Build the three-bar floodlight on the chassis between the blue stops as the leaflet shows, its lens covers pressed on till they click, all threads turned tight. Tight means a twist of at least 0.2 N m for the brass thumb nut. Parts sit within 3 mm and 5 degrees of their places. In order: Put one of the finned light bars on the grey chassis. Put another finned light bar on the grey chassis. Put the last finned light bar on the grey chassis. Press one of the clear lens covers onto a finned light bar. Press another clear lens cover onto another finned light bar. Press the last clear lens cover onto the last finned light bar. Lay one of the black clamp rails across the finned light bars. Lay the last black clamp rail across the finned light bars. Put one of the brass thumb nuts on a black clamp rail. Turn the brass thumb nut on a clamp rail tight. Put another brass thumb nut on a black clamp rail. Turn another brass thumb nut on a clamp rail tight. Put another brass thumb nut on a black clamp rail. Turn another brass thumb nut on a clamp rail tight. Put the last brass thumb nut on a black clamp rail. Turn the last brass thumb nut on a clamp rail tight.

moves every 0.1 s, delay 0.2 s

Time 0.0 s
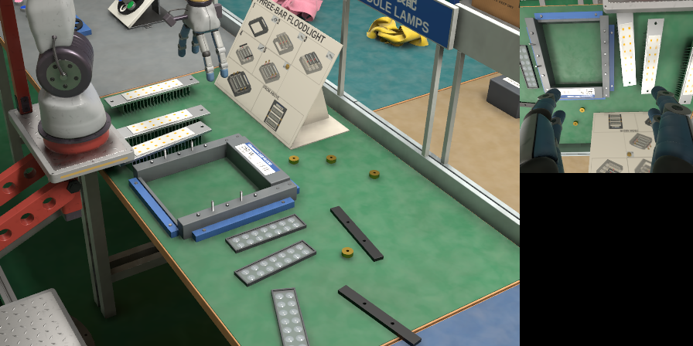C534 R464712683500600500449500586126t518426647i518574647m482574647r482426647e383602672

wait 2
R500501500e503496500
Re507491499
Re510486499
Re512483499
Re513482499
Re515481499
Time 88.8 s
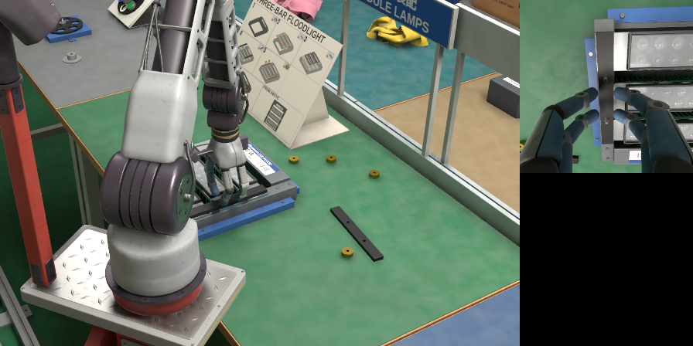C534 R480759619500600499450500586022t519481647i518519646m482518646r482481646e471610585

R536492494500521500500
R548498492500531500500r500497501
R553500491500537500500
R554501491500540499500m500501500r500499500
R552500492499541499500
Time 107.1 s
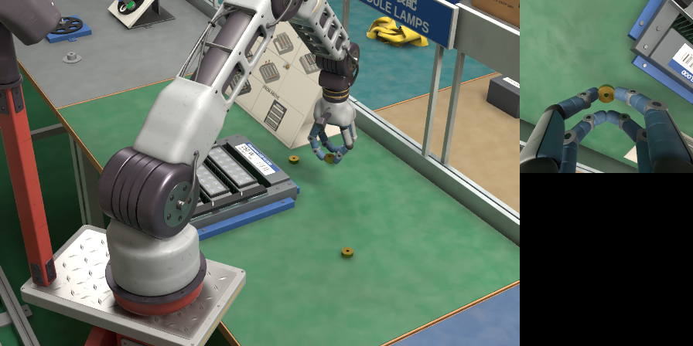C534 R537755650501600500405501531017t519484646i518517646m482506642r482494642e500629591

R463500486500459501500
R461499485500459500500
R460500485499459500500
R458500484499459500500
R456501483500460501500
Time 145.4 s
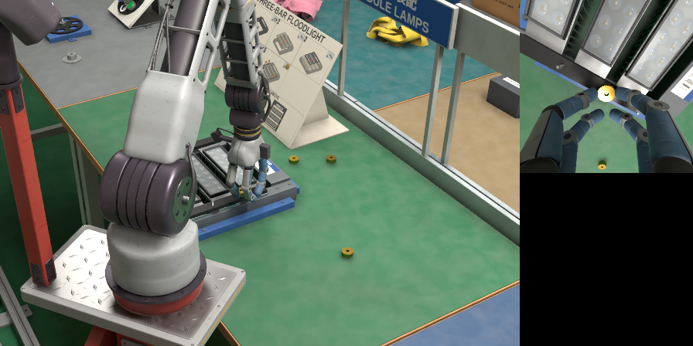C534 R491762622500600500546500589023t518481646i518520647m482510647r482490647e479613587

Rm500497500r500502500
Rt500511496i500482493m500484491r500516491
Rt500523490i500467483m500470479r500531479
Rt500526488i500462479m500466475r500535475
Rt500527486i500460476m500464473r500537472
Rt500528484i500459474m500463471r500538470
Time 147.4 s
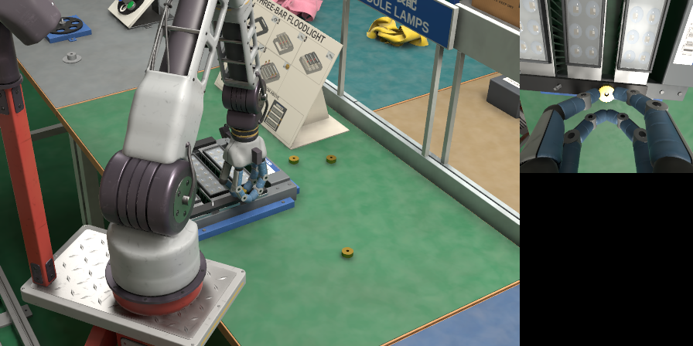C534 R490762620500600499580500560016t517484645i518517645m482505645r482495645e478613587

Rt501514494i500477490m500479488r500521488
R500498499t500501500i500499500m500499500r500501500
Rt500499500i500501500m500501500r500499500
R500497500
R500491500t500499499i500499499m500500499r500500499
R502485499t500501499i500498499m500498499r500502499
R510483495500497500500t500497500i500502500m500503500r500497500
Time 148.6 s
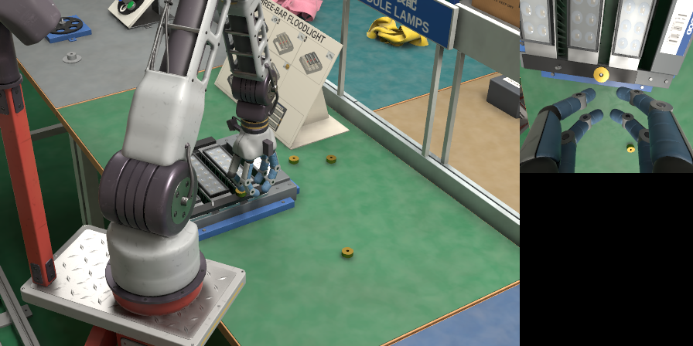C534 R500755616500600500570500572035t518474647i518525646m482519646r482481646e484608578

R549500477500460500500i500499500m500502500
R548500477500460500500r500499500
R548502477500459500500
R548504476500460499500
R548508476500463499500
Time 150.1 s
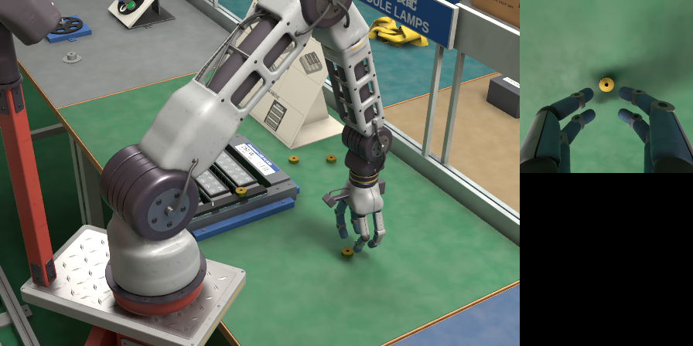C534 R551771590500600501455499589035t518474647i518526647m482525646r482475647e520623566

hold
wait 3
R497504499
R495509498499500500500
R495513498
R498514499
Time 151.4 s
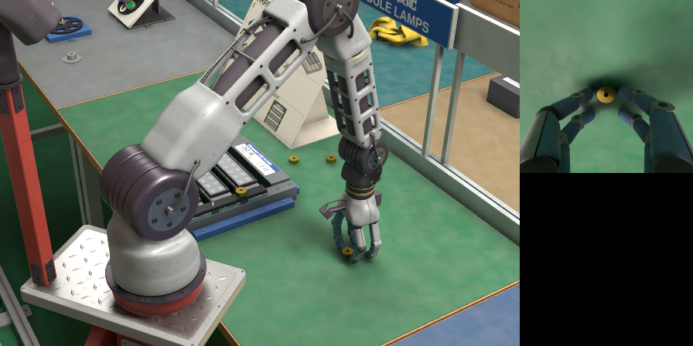C534 R550777590500600500455500589035t518474647i518525647m482525646r482474647e522627569

Rt500508500i500491500m500492500r500509500
Rt500505500i500489500m500490500r500511500
Rt500505500i500495500m500496500r500505500
Rt500501500i500501500m500496500r500505500
Rt500504499i500496499m500498499r500502499
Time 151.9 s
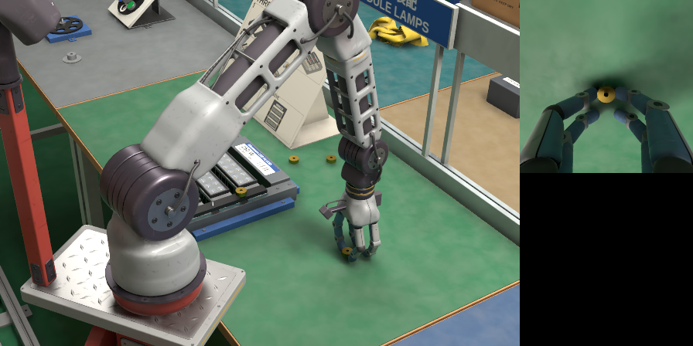C534 R550777590500600500455500589021t518481647i518519647m482517646r482484647e522627569

Rt500507497i500490497m500493497r500506497
Rt500510496i500485495m500489495r500510496
Rt500509497r500510496
Rm500494498
Rr500503499
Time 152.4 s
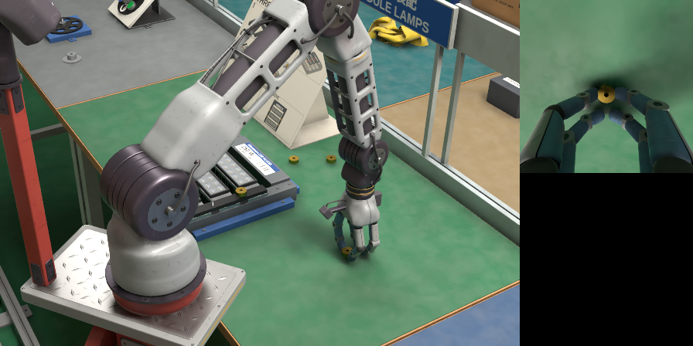C534 R550777590500600500455500589019t518483646i518518646m482507642r482493643e523628569

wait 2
R499494500t500511496i500482494m500494498r500506497
R498485500500499500500r500507497
R494473502500496500500t500513495i500481493m500493497r500508497
R488466504500491500500
R478464507500481500500
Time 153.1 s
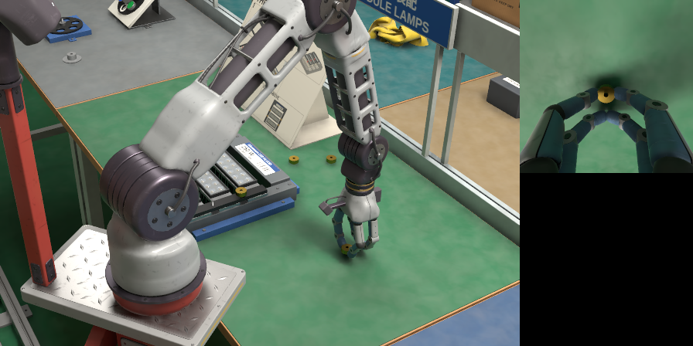C534 R549772590500600500453500589018t518483646i518517646m482506642r482494643e520623567

R470467510500471500500
R463474512500464500500
R459480513500461500500
R458487513500460501500
R459490513499460501500
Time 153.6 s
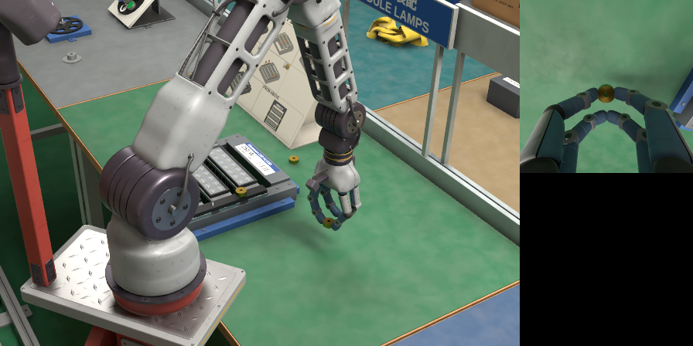C534 R534757595501600500417501556018t518483646i518517646m482506642r482494643e504610566

R461494513500460501500
R461496513500460500500
R461498513500460501500
R461499513500460501500
R460500512500460501500
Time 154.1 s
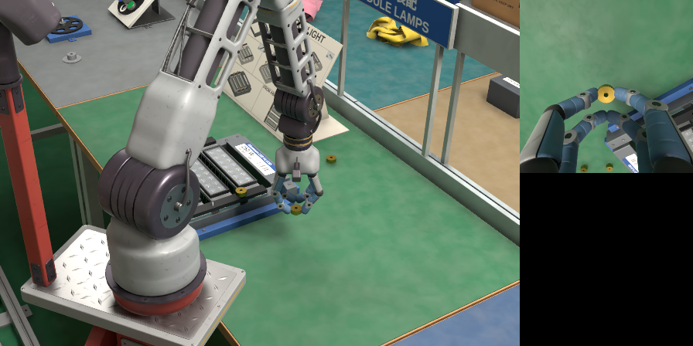C534 R514754602501600500401501489018t518483646i518517646m482506642r482494643e491606571

R459500513500460500500
R457500514500460500500
R455501515500460501500
R451501515500461501500
R449502516500464501500
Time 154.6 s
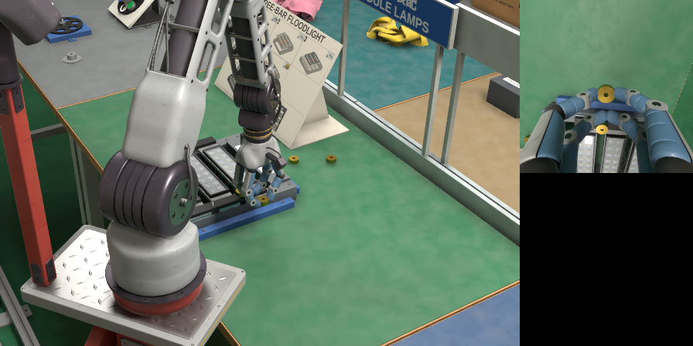C534 R493754608501600500431500428018t518483646i518517646m482506642r482494643e479605576

R450502516500476500500
R455503515500488501500
R462504512
R471505509
R480505506
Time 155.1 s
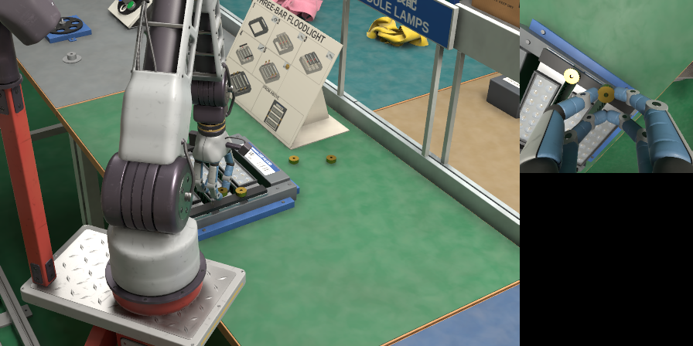C534 R469756616500600499462500408018t518483646i518517646m482506642r482494643e464606582

R489505504
R495504502
hold
hold
hold
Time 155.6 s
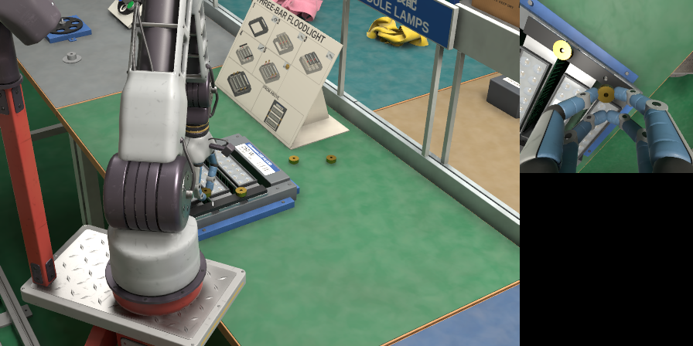C534 R463758618500600500461500408018t518483646i518517646m482506642r482494643e460607585

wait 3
R501500499
R503500499
R505500498
R506501498
R506501497
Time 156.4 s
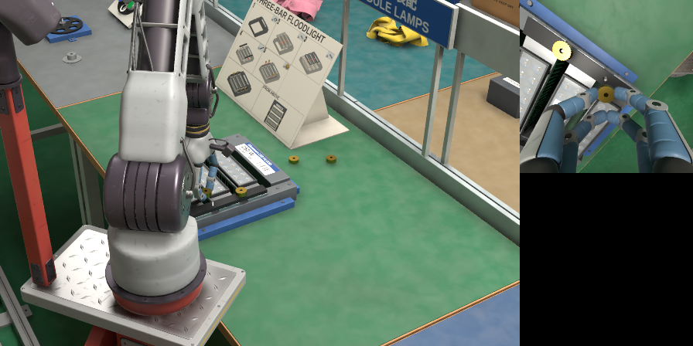C534 R464758617500600500461500408018t518483646i518517646m482506642r482494643e461607584

R506502498
R505503498
R504504499
R502505499
R501506499
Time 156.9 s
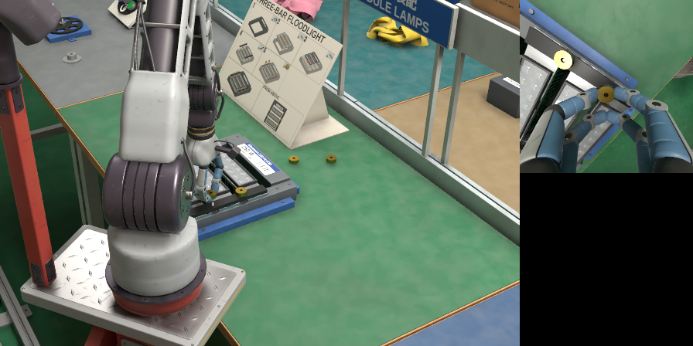C534 R467759616500600500461500408018t518483646i518517646m482506642r482494643e463608585

R500507499
R500506500
R500505500
hold
hold
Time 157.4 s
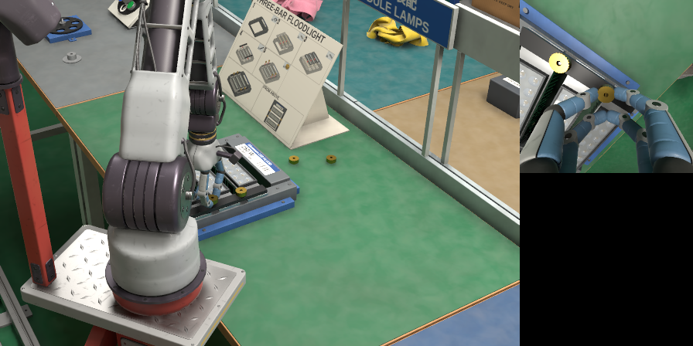C534 R467762616500600500461500408018t518483646i518517646m482506642r482494643e464610587

hold
R501500502500516500500t500515494i500478491m500490496r500510495
R503501504500533499500t500517493i500476489m500488494r500512493
R505501506500549499500i500475489r500513493
R507501506500557500500m500488494
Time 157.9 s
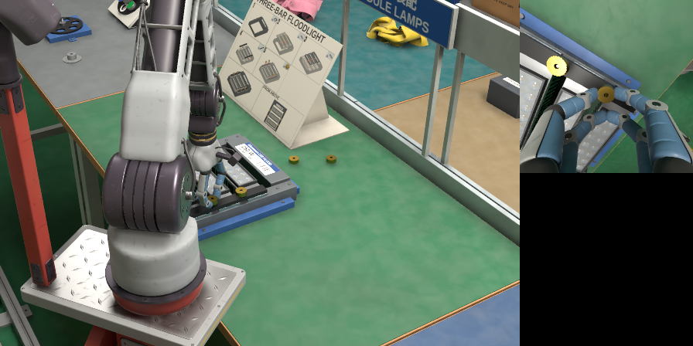C534 R468762617500600500443500418018t518483646i518517646m482506642r482494643e464610588

R509501505500562500500
R509500503500563500500
R509500501500563499500
R510501499500564499500
R509501497500564499500
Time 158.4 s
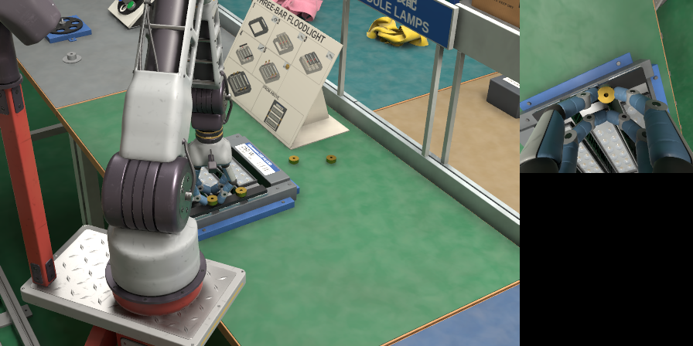C534 R472762619500600500400500507017t518483646i518517646m482506642r482495643e466611588

R508500495501563500500
R507500493501563499500
R505500492500563499500
R503501491500563500500
R501501490500563500500
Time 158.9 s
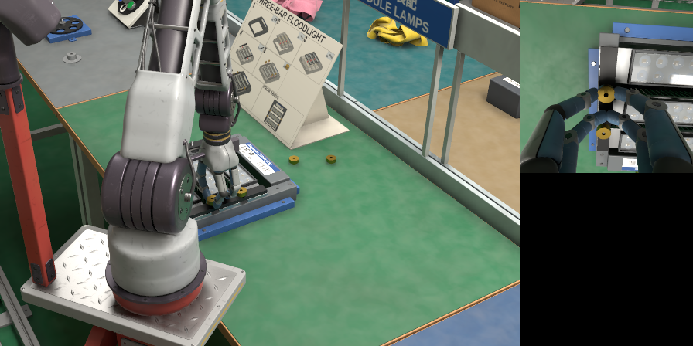C534 R476762616500600500461501592017t518483646i518517646m482506642r482495643e469611587

R499500490500563499500
R497500491500564499500
R495500492500564499500
R494501493500563500500
R492501495500563500500
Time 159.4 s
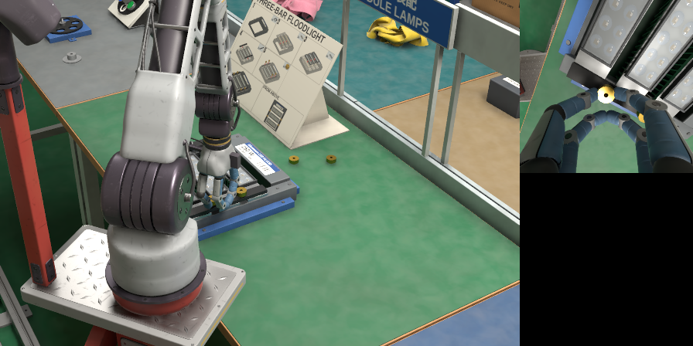C534 R475762612500600500564500577017t518483646i518517646m482506642r482495643e469609586

R491500496500563500500
R490500499500564499500
R490501501500564499500
R491501503500563499500
R492500504500563500500
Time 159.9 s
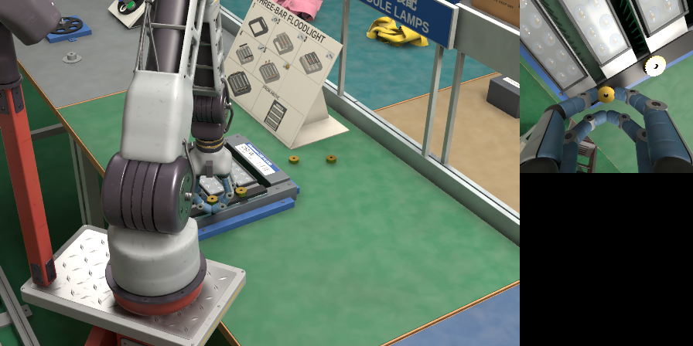C534 R470762610500600500598500479017t518483646i518517646m482506642r482495643e466609586

R493500506500563500500
R494501508500562499500
R496501508500555499500
R498501507500545500500t500513495i500481493m500491496r500510496
R500500504500528500500t500504499i500493498m500497499r500503499
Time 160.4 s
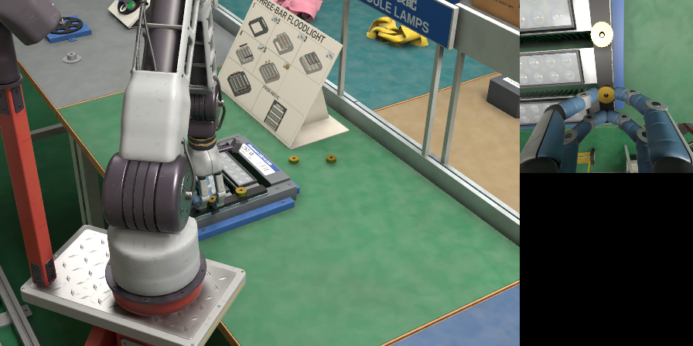C534 R467762613500600500531499405017t518483646i518517646m482506642r482495643e463610587

R500500501500510500500t500499500i500499500m500501500r500499500
R500500498500488500500i500501500
R501500495500469500500t500499500m500501500
R503499493500452500500i500501500r500499500
R505498492500442501500t500497500i500502500m500503500r500497500
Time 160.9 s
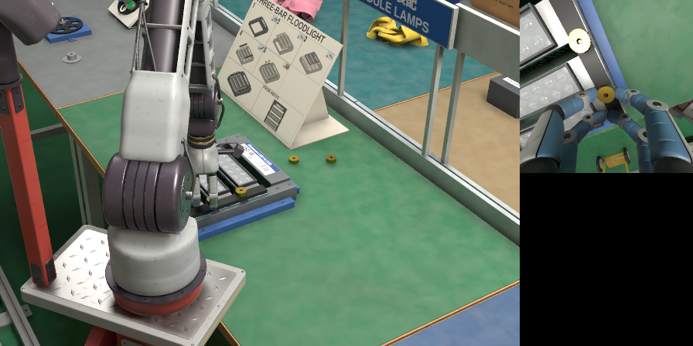C534 R467762613500600500526500403021t518481647i518519647m482507643r482493643e463610587

R506498493500437501500t500494499i500506499m500510501r500490501
R508499494500436501500t500494499m500512502r500488502
R509500496500436500500t500497500i500503500m500511503r500489503
R510500498500436500500t500501500m500508502r500492502
R509499501500435500500m500505502
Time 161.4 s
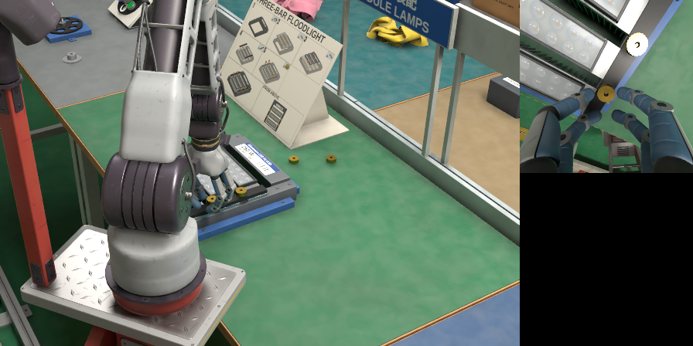C534 R470762610500600500597500474033t518475646i518524646m482518645r482482645e466608585

R509499503500435500500i500499500r500497501
R509500505500436500500
R508500506499436500500
R506500508499436501500
R503500509500436501500
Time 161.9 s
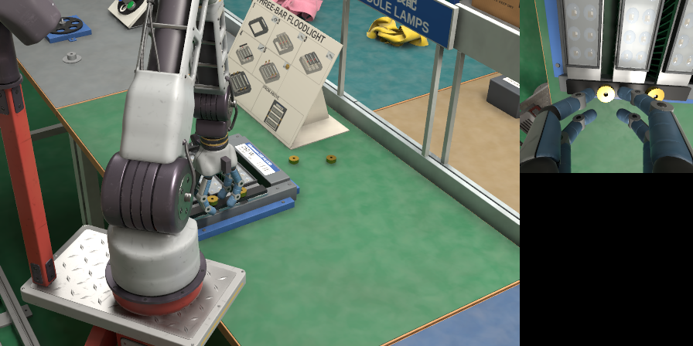C534 R475761612501600500566500575031t518477646i518524646m482523647r482477647e469609585

R502501509500436501500
R500500509500436500500
R498500510500436500500
R495500509500436500500
R494500508500436500500
